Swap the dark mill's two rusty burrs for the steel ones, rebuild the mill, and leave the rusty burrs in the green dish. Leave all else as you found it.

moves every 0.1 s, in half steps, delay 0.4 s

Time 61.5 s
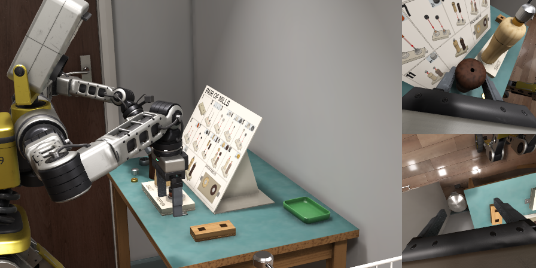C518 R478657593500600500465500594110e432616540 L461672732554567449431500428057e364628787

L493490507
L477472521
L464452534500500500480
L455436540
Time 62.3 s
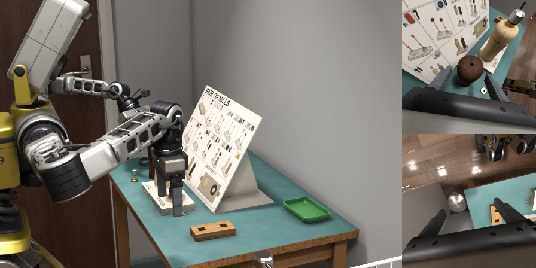C518 R478657593500600500465500594110e432616540 L455664738554567449431500428061e354627786

L515408455500480500500e546464503
Re497494501 L518422435500478500500
L521442419500478500500
L525466406500478500500
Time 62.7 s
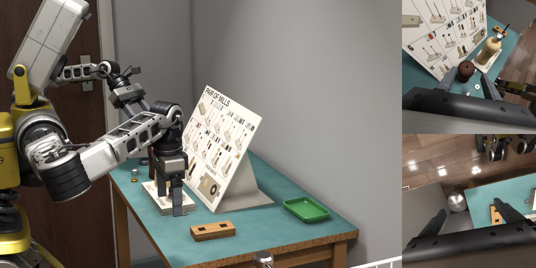C518 R478657593500600500465500594110e432616540 L452647738558567453437500422056e353625786

L526482400498480499500
L527494399498480499500
L527502399498480499500e604430453
L525510397498480499500e605428437
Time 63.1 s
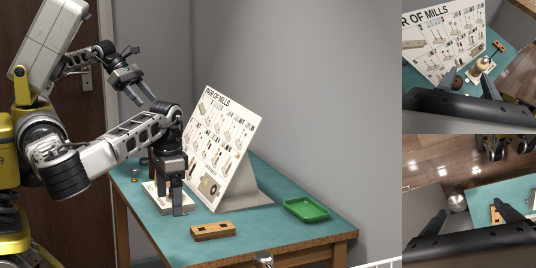C518 R478657593500600500465500594110e431615540 L456629722565567465452501412056e371613786

L523526405498478499500e604442427
L521550416497476501500e601460420
L516572434499476502500
L513590454500478500500
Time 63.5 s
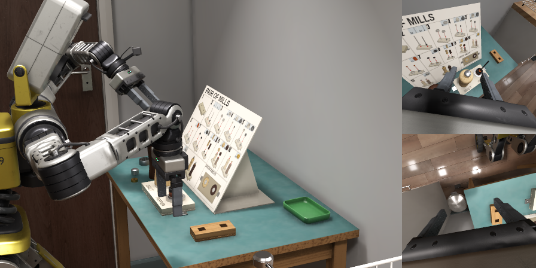C518 R478657593500600500465500594110e431615540 L461628703569567474464501407056e388602779

L509600468498480499500
L506604475498480499500e571538441
L506602480500482500500e565544440
L512600481500482500500e559552441
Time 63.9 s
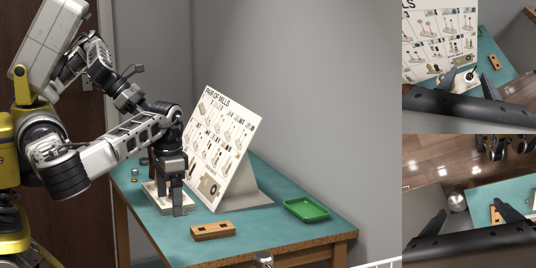C518 R478657593500600500465500594110e431616540 L466640683573567488483501402056e415594759

L521590485500486500500e547554452
L533574493500492500500e530548472
L542556498e516538489
L540542500e509528497
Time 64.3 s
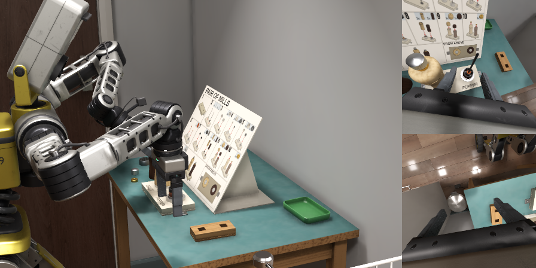C518 R478657593500600500465500594110e431616540 L468663678574567498497500400056e429603745

L531528501e506518499
hold
hold
hold
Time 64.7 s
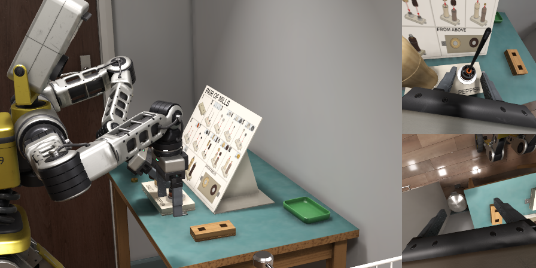C518 R478657593500600500465500594110e432616540 L476678676574567502502500400056e434612741

hold
L500500500500500500470
hold
hold
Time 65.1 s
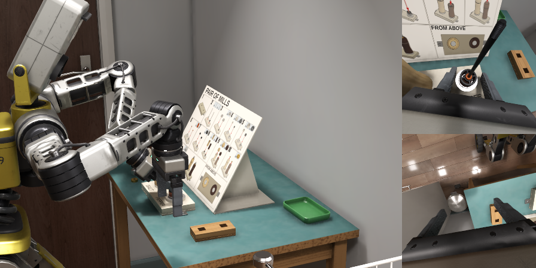C518 R478657593500600500465500594110e432616540 L478681676574567502502500400056e434613741

hold
L500498500
L500484500
L500462500
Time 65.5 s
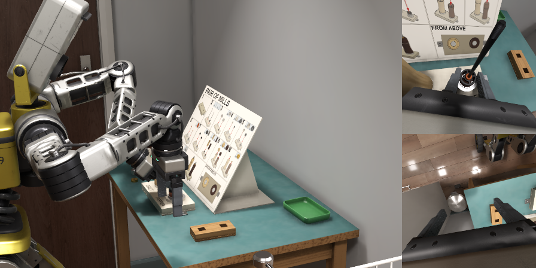C518 R478657593500600500465500594110e432616540 L478681676574567502502500400036e434613741

L500434500
L500412500e477444509
L500398500e472436510
L501392498e469440511
L503394499e469446508
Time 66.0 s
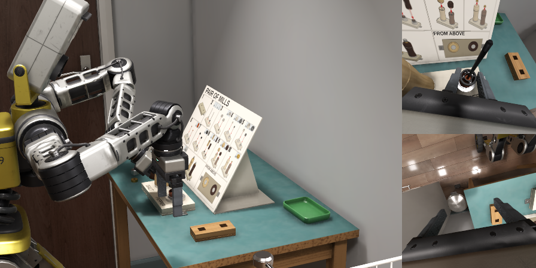C518 R478657593500600500465500594110e432616540 L478672676574567502502500400036e433609742

L502402497e472454506
L501434484500504500500e486470496
L500472467500510500500e501488484
L501520446500514500500e519506470
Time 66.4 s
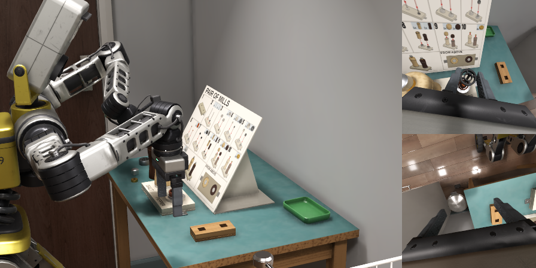C518 R478657593500600500465500594110e432616540 L478650676574567502502500400036e426596745

L503556433500518500500
L503582433500522500500
L501592439498526499500
L500596445498526499500
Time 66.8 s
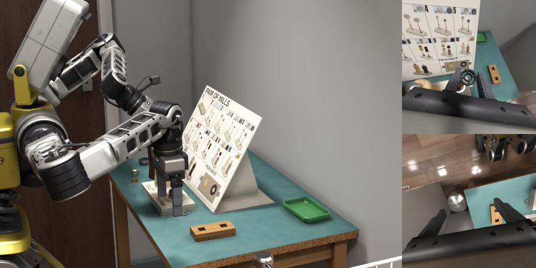C518 R478657593500600500465500594110e432616540 L478643669574567497496500400036e426592741

L499600450500524500500e530558472
L498602451500524500500e526560474
L498600456500524500500e522562474
L498594470500516500500e517562478
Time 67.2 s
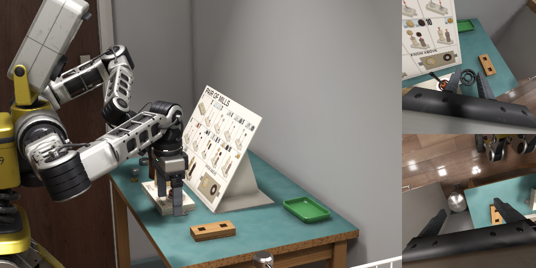C518 R478657593500600500465500594110e432616540 L479662656572567484478500402036e434604733

L499582483498508499500e512558484
L500560493
L500538500
L499518502
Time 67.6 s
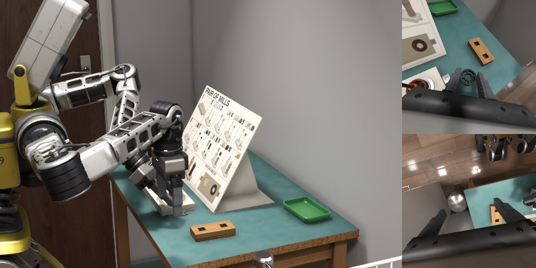C518 R478657593500600500465500594110e432616540 L479683647569567473463501407036e439617727

hold
hold
L500500500502500501516
hold
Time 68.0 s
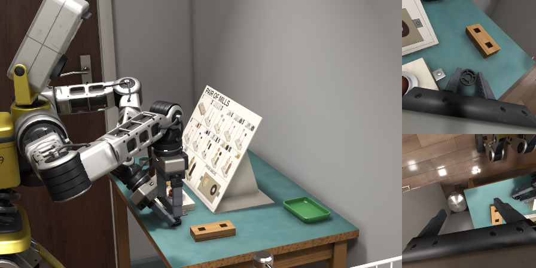C518 R478657593500600500465500594110e432616540 L479693646569566472462500407036e440624726

hold
hold
L492492505
L477476509
L465462521500498500482
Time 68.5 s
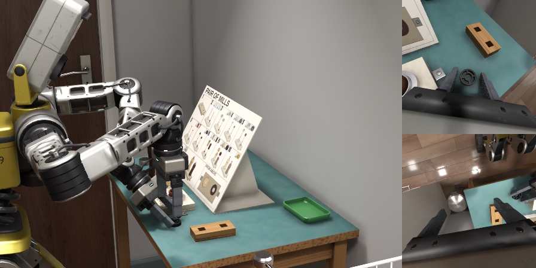C518 R478657593500600500465500594110e432616540 L478693646569567472462500407052e440624726

L461454534500492500500e490466527
L469454549500484500500e487462527
L482458562500474500500e487468532
L491462573500468500500e485474531
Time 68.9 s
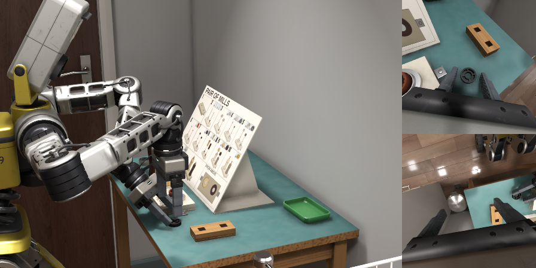C518 R478657593500600500465500594110e432616540 L475689647569567472462501407052e439621729

L495464575500466500500e484474532
L497470572500466500500
L504478564500468500500
L516496549500476500500
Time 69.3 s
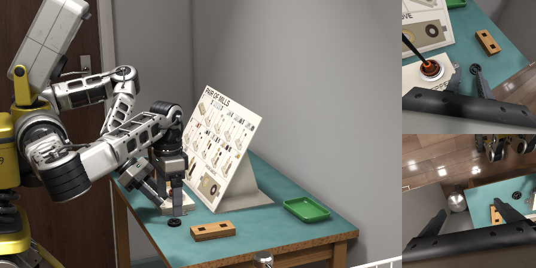C518 R478657593500600500465500594110e432616540 L469680659572567482476500403034e436613736

L534518529
L542532515
L539532506e504516498
L525524502
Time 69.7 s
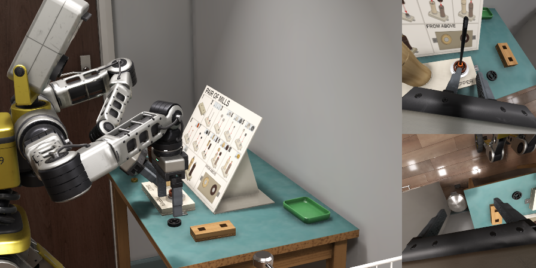C518 R478657593500600500465500594110e432616540 L470674673575567499499500400034e434611741

L510510499500500500500
hold
L500500500
hold
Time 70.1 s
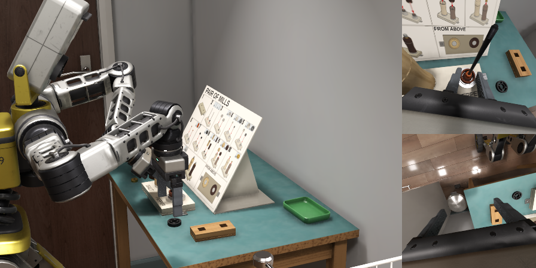C518 R478657593500600500465500594110e432616540 L478680676574567501502500400034e434615742

L500500500500500500474
hold
hold
hold
L500492500
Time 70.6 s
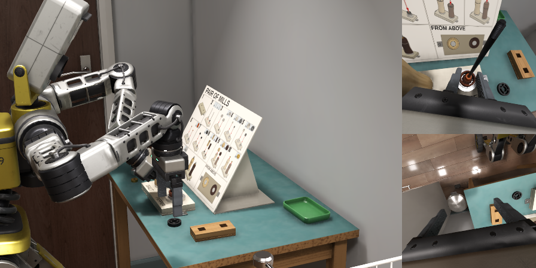C518 R478657593500600500465500594110e432616540 L478681676574567501502500400033e434615742

L500476500500500500495
L500454500
L501434498
L500422500e482452510
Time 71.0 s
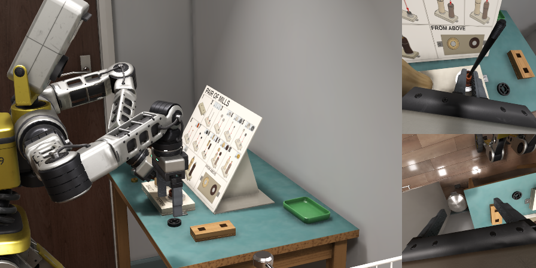C518 R478657593500600500465500594110e432616540 L478681676574567502502500400013e434615742

L500418500e480448506
L500418500e478452508
L502418501e477456506
L502418501e477460506
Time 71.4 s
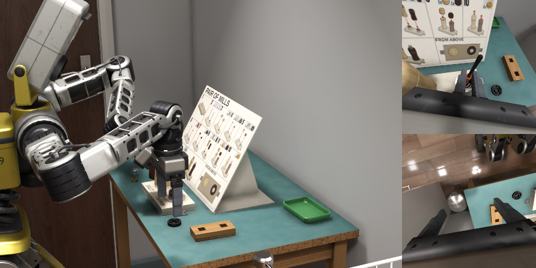C518 R478657593500600500465500594110e432616540 L478667676574567501502500400013e431607744

L501420498e479462503
L505440492
L510470480500502500500
L519510467500506500500
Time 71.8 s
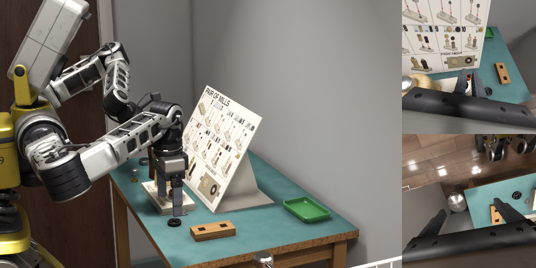C518 R478657593500600500465500594110e432616540 L478649676574567502502500400013e426597745

L526550452500508500500
L529576447500508500500
L530584446498510499500
L526588448498510499500e534548455
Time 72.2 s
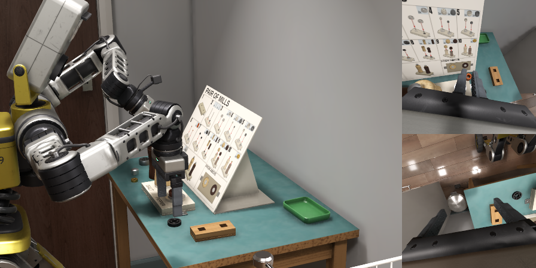C518 R478657593500600500465500594110e432616540 L481642672574567500500500400013e426594742

L523594453498510499500e529550455
L519598463500510500500
L515602474500510500500
L508598484498508499500
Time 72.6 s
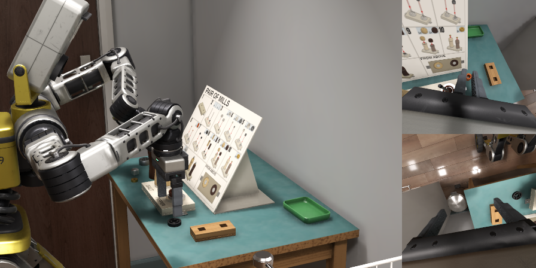C518 R478657593500600500465500594110e432616540 L487660661574567495494500400013e435604732

L504588491e511552483
Re499492502 L500568496500502500500
L498546499
L499526502
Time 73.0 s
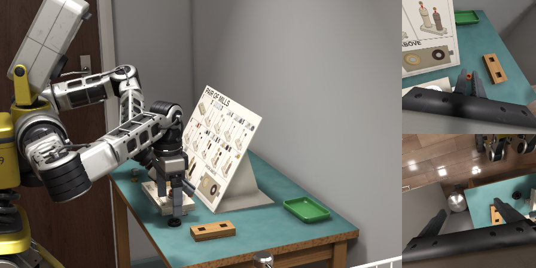C518 R478657593500600500465500594110e432616540 L490681654574567490487500401013e439618726

hold
hold
L500500500
hold
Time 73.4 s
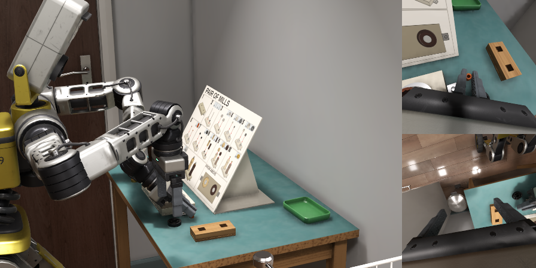C518 R478657593500600500465500594110e431615540 L490692654574567489486500401013e440624724

L500500500500500500515
hold
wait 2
L489490502
L469472504
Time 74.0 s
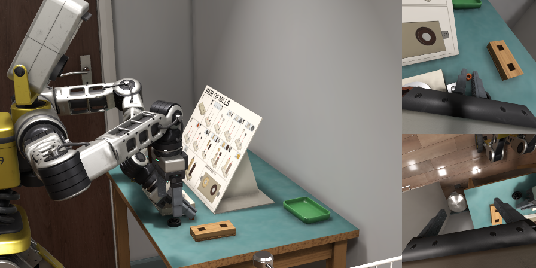C518 R478657593500600500465500594110e431615540 L490692654574567489486500401028e440624724

L455446507500500500518
L453422510500504500500
L459404512500508500500e480430535
L468396513500510500500e473424538
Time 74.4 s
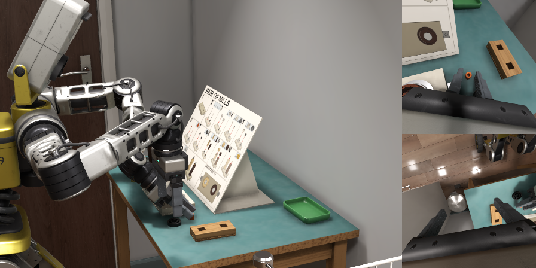C518 R478657593500600500465500594110e431615540 L487689654574567489486500401028e440622725

L474392514500510500500e467430540
L478392516502510501500e462436544
L477396525502512501500e455442552
L475400536500514500500e447450564
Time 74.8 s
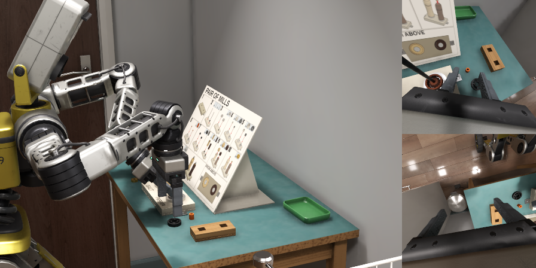C518 R478657593500600500465500594110e431615540 L478670657573567486481500402046e436608733

L475412553500518500500
L476426570500524500500
L479446584500528500500
L483464596500530500500
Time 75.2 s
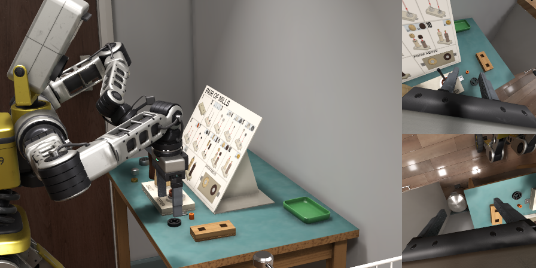C518 R478657593500600500465500594110e431615540 L473647662571567479472500404046e426596744

L486482603500530500500
L487494606500528500500e398556582
L491506606500524500500e402554563
L496514607500516500500
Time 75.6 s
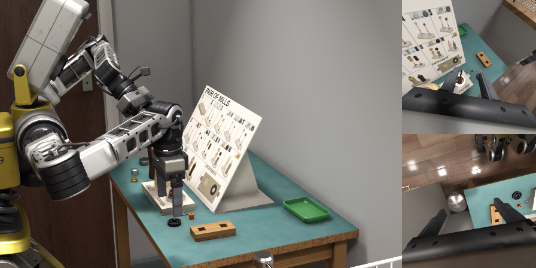C518 R478657593500600500465500594110e431615540 L468634680566567466454500411046e408598767

L499522609
L503528609502494501500
L505534608502488501500
L507540604502486501500
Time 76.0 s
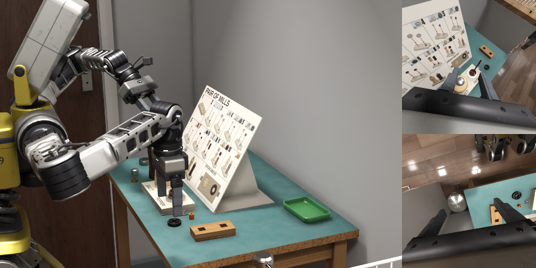C518 R478657593500600500465500594110e431616540 L466634700560566455440500420046e392608780

L508542605500486500500
L511544605500486500500
L509544604502486501500
L509544604503486499500
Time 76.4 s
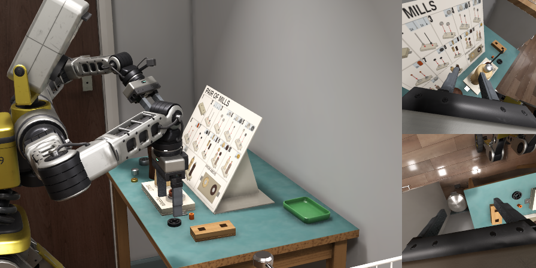C518 R478657593500600500465500594110e431616540 L467642727562567458444500417046e373620787

L509544604501486498500
L509546604500486500500
L516546601500486500500e495504497
L525548597500484500500
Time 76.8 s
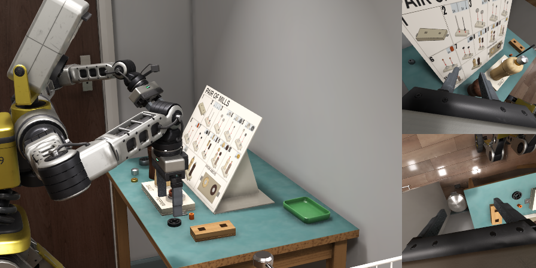C518 R478657593500600500465500594110e431616540 L469652750566567465453500412046e364625787

L539550591500484500500
L554556582502484501500
L568556568502482501500
L581554552500482500500
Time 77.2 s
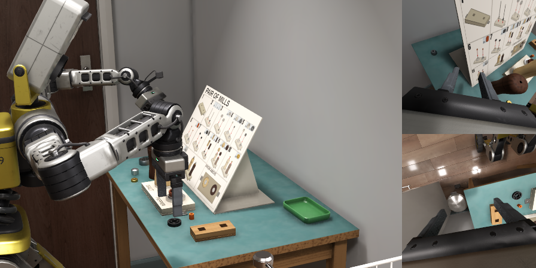C518 R478657593500600500465500594110e431616540 L473662772569566472463500407046e363626787

L589550538500484500500
L598548525500486500500
L588542514501486498500
L571532508501488498500
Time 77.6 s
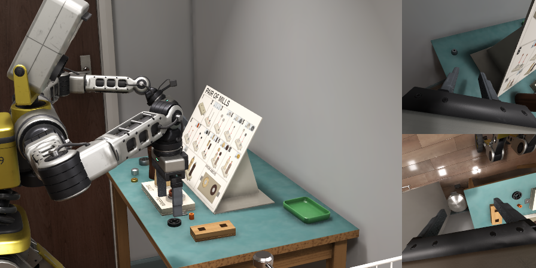C518 R478657593500600500465500594110e431616540 L487674787572567481475499403046e377630787

L546518503
L522506500
L506500499
L501498498500498500500
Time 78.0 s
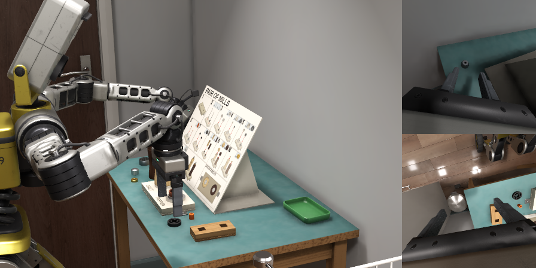C518 R478657593500600500465500594110e431616540 L505683792573567488484500401046e396635781

hold
L500500500
hold
R504500500499498497500
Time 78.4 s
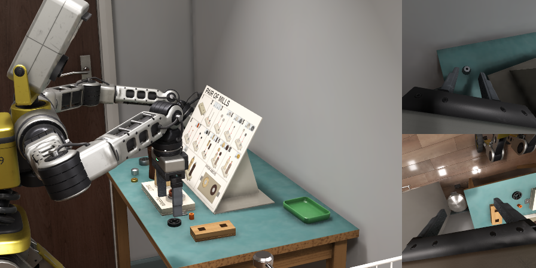C518 R478657593500600500465500594110e431616540 L508684792574567488485500401046e398635780

R514502504501494491500
R522502507503488488500
R532502509502484482500
R543502511502480475500
R550498515502474471500
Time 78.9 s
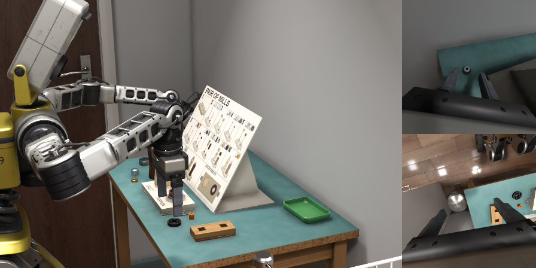C518 R479657593502600500464501593110e432616540 L508684792574567489485500401046e398635780

R557492518501468465500
R566488523498464458500
R571478529495458452500e507522500
R573466538491454447500e511526502
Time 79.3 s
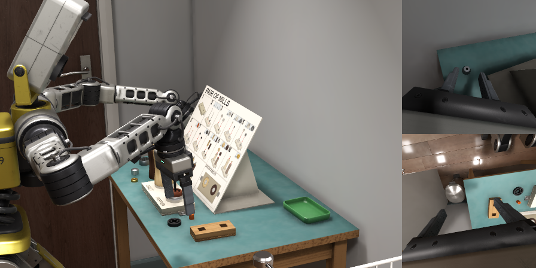C518 R485658595514599502454505589110e432618540 L508684792574567489485500401046e398635780

R574452543487450439500e512520500
R572440551481446433500
R565426561475444427500
R553412570470444421500e517524506
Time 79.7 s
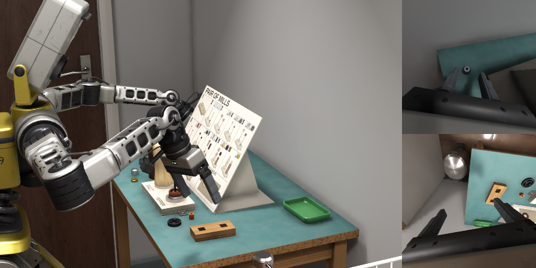C518 R499655600542591509436522573110e433622540 L508684792574567489485500401046e398635780

R538396577466444416500e516516508 Le502498501
R526378578476452416500e517510506
R516364572495462419500e515508507
R497358567506464423500e511504505
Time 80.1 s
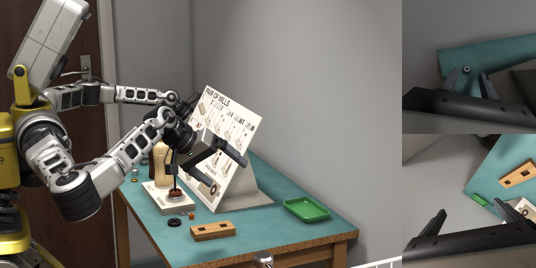C518 R514643611574564521434564539110e436628541 L508684792574567489485500401046e398635780

R474362566505462425500e513500506
R451374568501460425500e515502510
R430392572494456427500e516502508
R412416570488454430500e515500510
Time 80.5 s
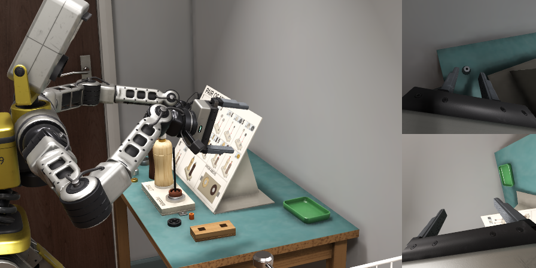C518 R521613629588510546484598509110e441632543 L508684792574567489485500401046e398635780

R403442566482456432500e517498511
R397472564474458433500
R397500560466460438500
R405524551461462442500
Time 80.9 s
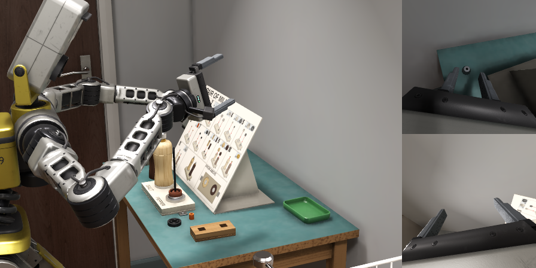C518 R511590642568472568529595509110e444632545 L508684792574567489485500401046e398635780

R417544544458464447500e519494512
R431562534454470449500e517496511
R447576523452474453500
R461582513452478457500
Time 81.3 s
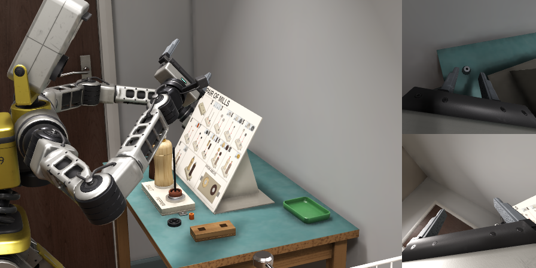C518 R487584657520467592573568508110e448630547 L508684792574567489485500401046e398635780

R477586502450484463500
R490582494452488467500
R500576486454492468500
R509570479456494472500
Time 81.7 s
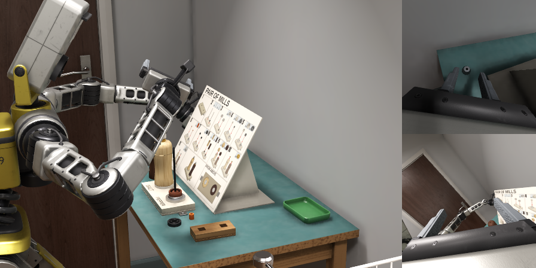C518 R473598664492499600592539508110e451629550 L508684792574567489485500401046e398635780

R515560476460496477500e506486506
R518552476465498480500
R518542476470500483500
R517534478474502488500
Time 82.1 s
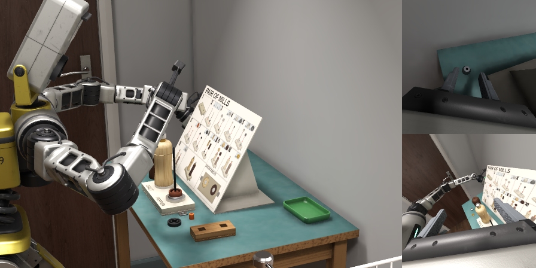C518 R471616662489536593598517505110e453627551 L508684792574567489485500401046e398635780

R515524481479502489500
R510516488484502492500
R505510492491502496500
hold
